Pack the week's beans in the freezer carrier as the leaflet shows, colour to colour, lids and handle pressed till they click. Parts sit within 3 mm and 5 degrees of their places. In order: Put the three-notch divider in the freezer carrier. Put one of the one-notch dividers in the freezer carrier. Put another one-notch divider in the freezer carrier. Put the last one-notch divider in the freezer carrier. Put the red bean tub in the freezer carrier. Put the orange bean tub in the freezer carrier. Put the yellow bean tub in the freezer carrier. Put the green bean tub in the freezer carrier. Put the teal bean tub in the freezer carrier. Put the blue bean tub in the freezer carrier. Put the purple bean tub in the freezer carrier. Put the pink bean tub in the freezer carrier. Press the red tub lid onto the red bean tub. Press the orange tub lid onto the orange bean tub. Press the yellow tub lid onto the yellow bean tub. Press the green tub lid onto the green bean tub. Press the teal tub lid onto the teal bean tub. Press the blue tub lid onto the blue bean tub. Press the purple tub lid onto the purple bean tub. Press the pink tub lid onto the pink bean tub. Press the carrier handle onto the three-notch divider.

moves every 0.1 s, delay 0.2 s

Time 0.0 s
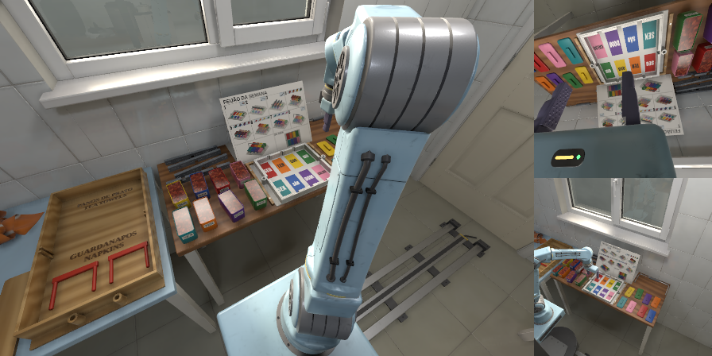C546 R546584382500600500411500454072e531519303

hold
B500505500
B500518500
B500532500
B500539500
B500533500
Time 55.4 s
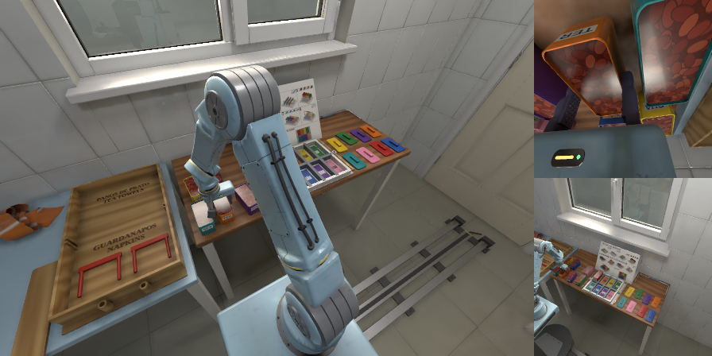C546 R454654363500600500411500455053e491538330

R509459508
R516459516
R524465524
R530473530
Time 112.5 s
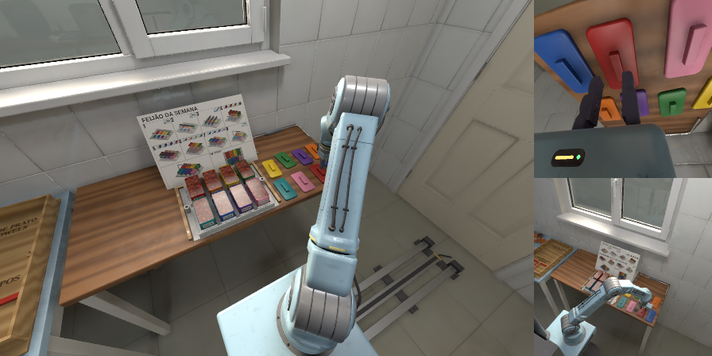C546 R561651413500600500410500456026e547549352

R500517502500500500495
R501511501
R502505501500500500479
R502502501
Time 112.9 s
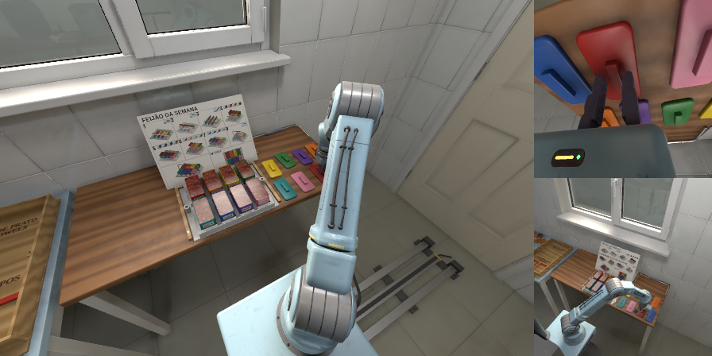C546 R561659414500600500410500457021e548554356

hold
hold
hold
R493489498
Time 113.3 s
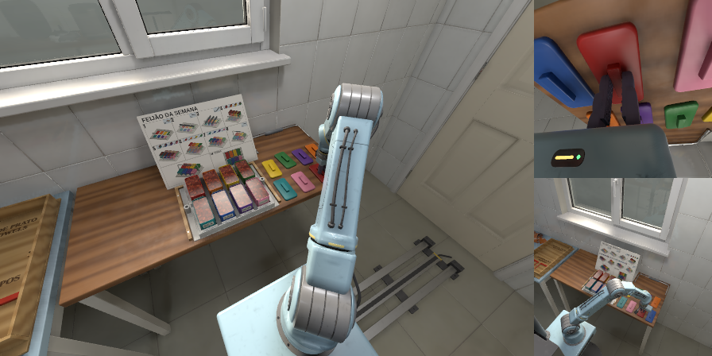C546 R561660415500600500410500457013e548555356

R483477495
R468472492
R457477490
R452482488
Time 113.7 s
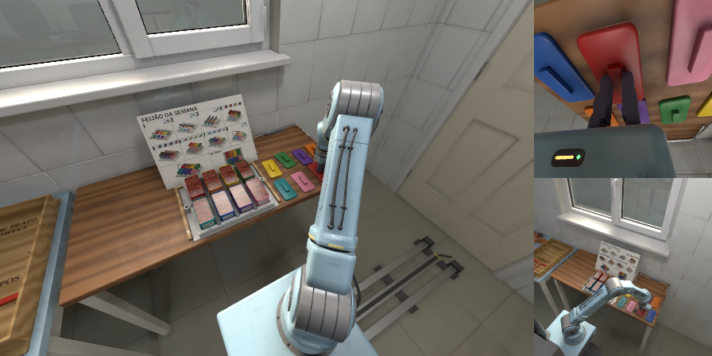C546 R558656414500600500410500457013e546551354

R449485487
R449488488
R449490489
R449491489
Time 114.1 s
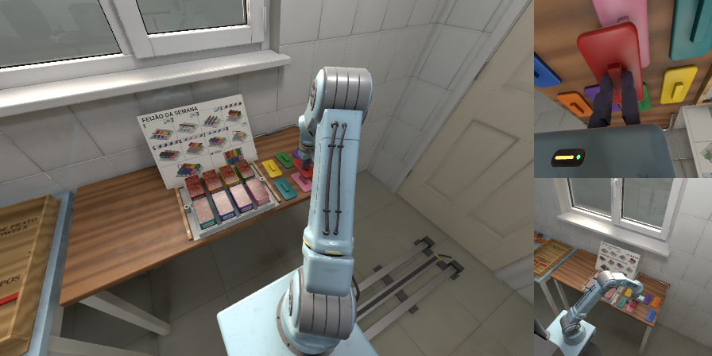C546 R538647409500600500410500457013e534543348

R447492488500499500500
R449492488
R448492487
R449493487
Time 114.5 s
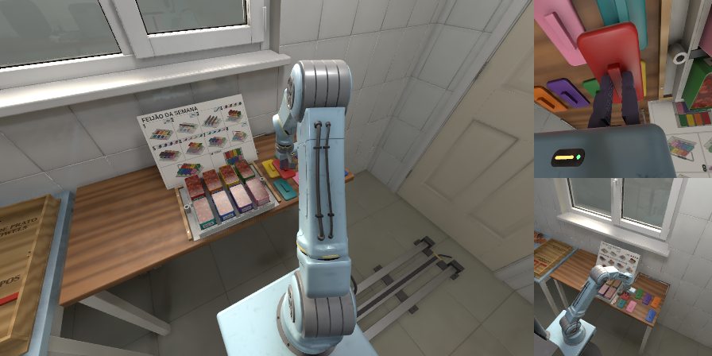C546 R515643404500600500410500457013e522539343

R448494487
R448494487
R447495487
R449495488500499500500
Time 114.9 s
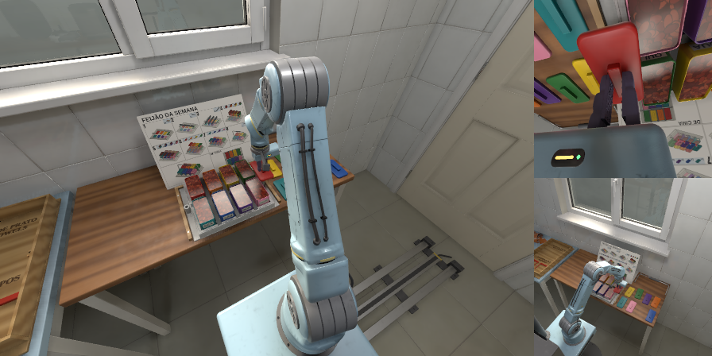C546 R493640399500600500410500456013e511537339

R448496487
R447496486
R448497486
R448498487500499501500
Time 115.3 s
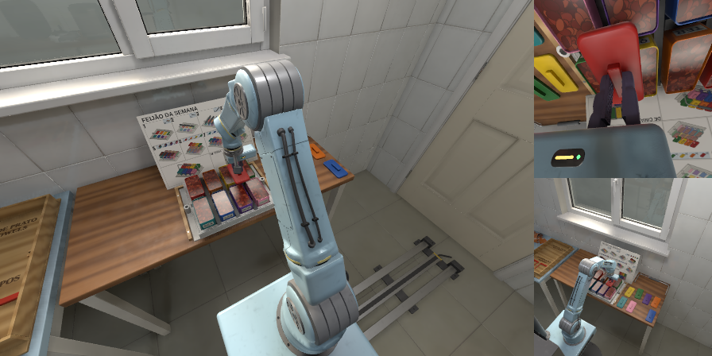C546 R470638393500600500410500456013e500538336

R449500487
R450502487
R455505488
R467509491
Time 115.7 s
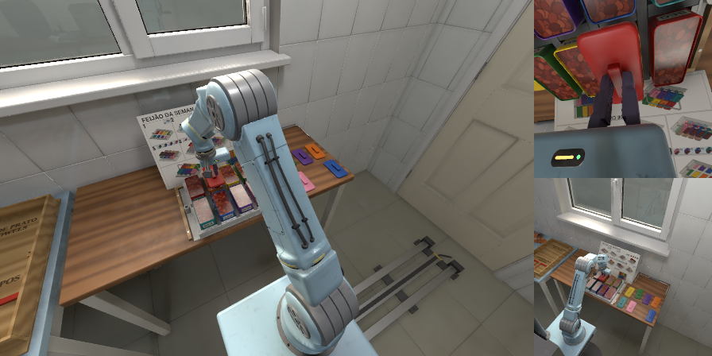C546 R447637387500600500411500455013e489541334

R477511494
R489508498
R497502500
hold
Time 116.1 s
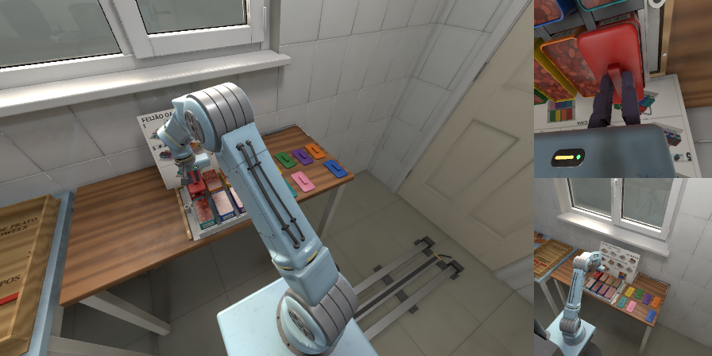C546 R432640383500600500411500455013e480546334

hold
R500505500499499500500
R500510501
R500513501
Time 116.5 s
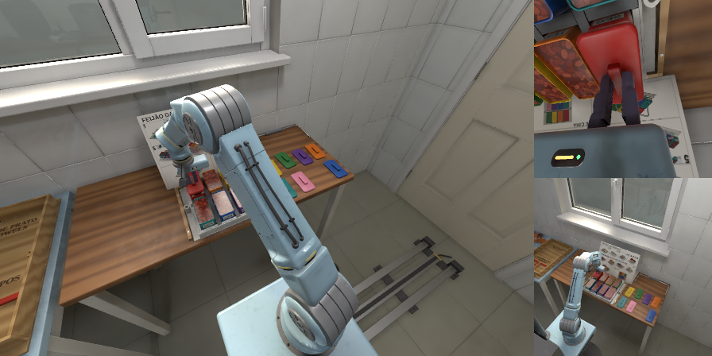C546 R431641383499600500411500455013e479547334

R500512500
R500511500
R500512500
R500513500
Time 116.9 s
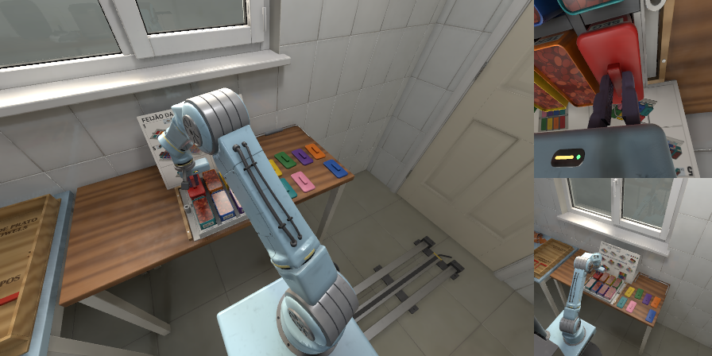C546 R431645384499600500411499454013e478549336

R500512500
R500507500
R500502500
R500497500
R500493500
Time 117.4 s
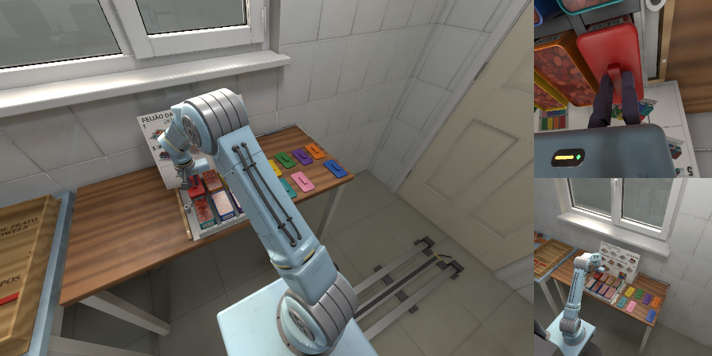C546 R431645384500600500411500454013e478549336

R500493501
R500496501
hold
hold
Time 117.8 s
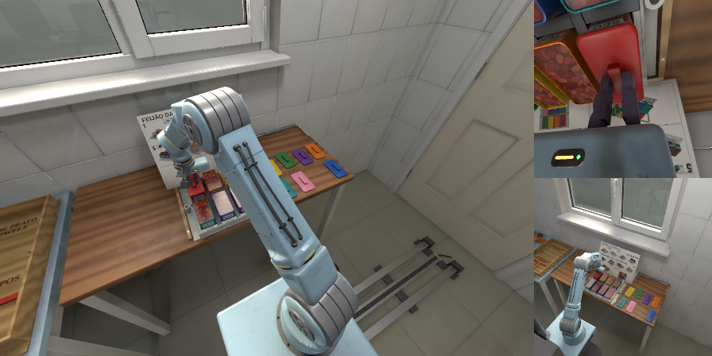C546 R431644384499600499411499454013e478548335

R500502499
R500506499500500500510
R500505500500500500509
hold
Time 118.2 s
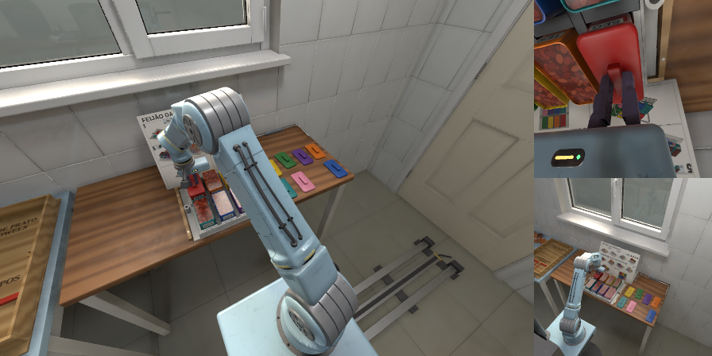C546 R431645383499600499411499454013e478549335

hold
R501498500
R506488502
R513478506
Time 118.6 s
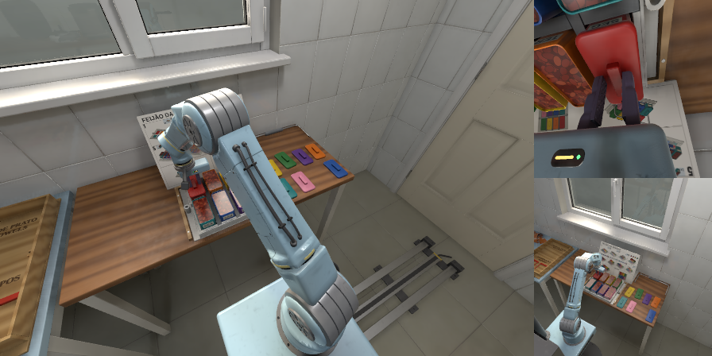C546 R431645384499600499411499454022e478549335

R527476513500501500500
R539483520500501499504
R545491524
R546497525
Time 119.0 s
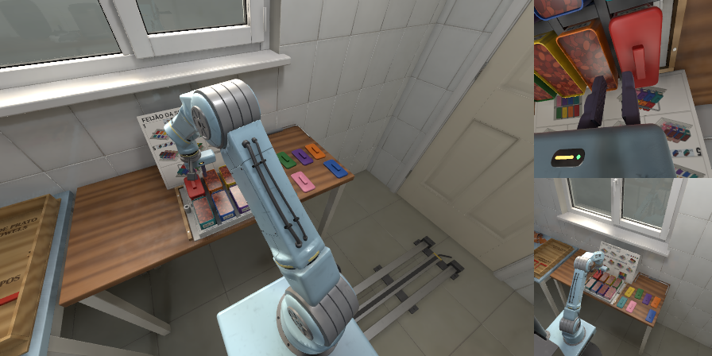C546 R439637388500600500411499455022e483545335

R548501525500501500500
R548504525
R547505525
R547505526500501500500
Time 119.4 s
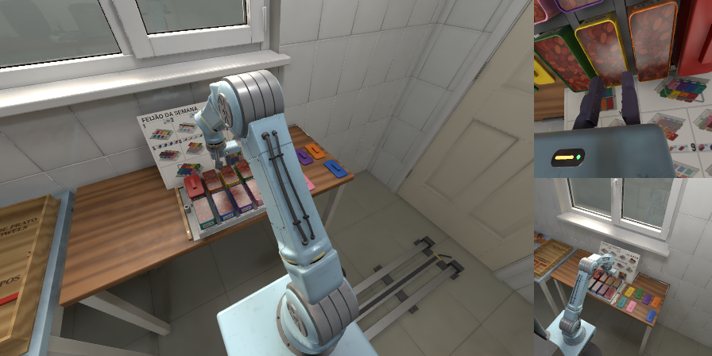C546 R460636398500600500410500456026e494542338

R547505526
R548506526
R547505525500501500500
R548505526
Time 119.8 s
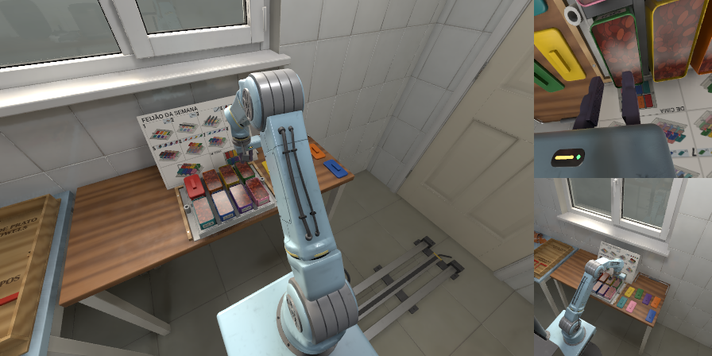C546 R481638409500600499410500457026e504544345

R549505526
R548505526501501500500
R547504526
R547504526
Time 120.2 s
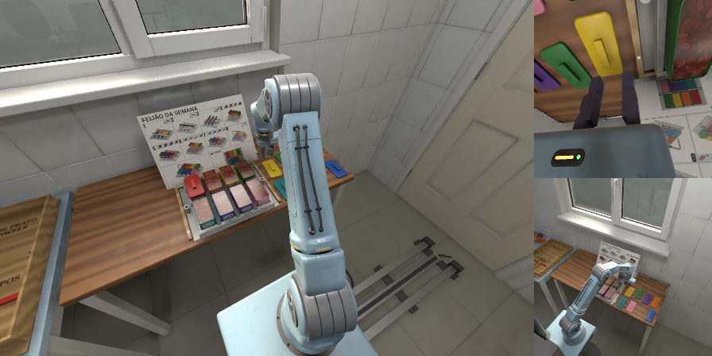C546 R502640420500600499409500458026e514547351

R548505526500501500500
R548505526
R548505526
R548504526
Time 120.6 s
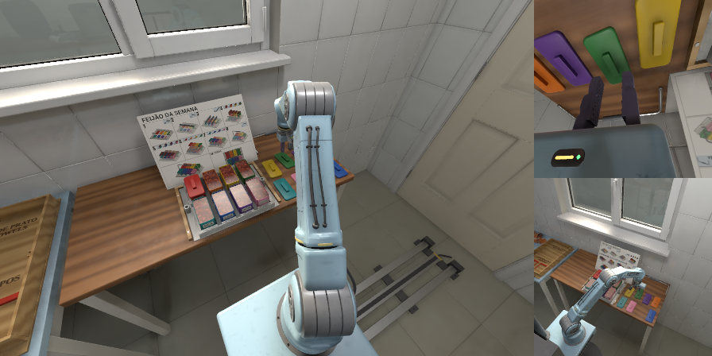C546 R523642432500600500409500459026e524554358

R547505526501501500500
R546507526
R545509525500501500500
R542511523500501500500
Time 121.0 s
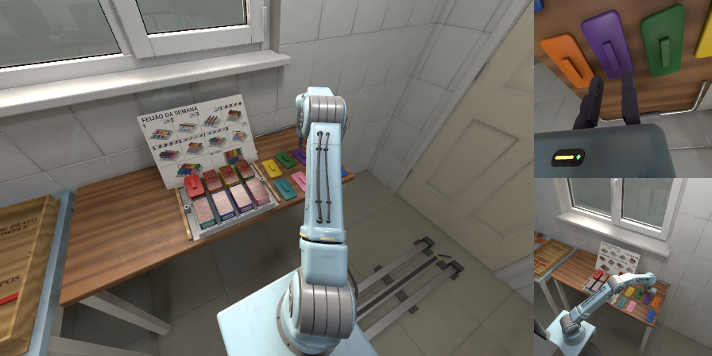C546 R544644443500600500409500459026e535565366

R532514517
R520514511
R510509506
R503503501
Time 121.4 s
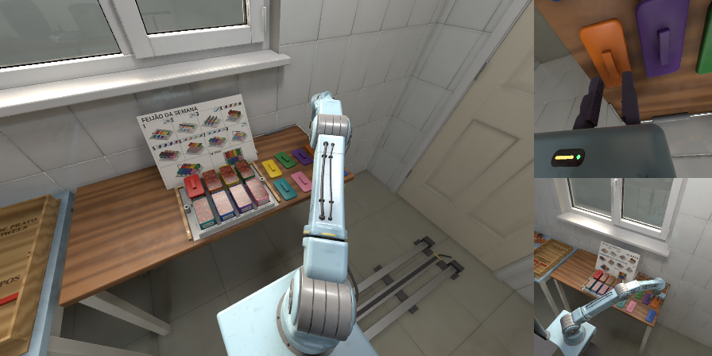C546 R559649451500600500408500460026e544581373

hold
hold
hold
hold
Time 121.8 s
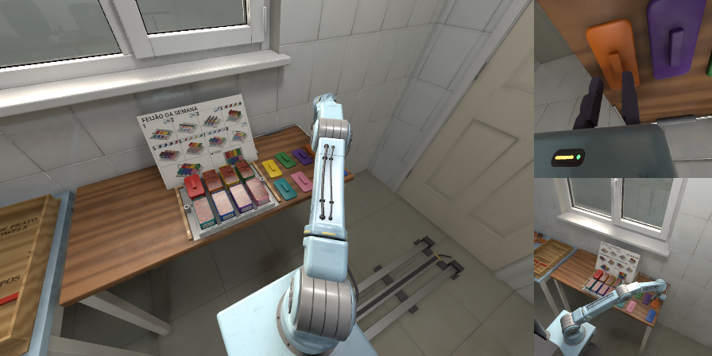C546 R561651452500600500408500460026e546584374

hold
R499500501
hold
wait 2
R500510501
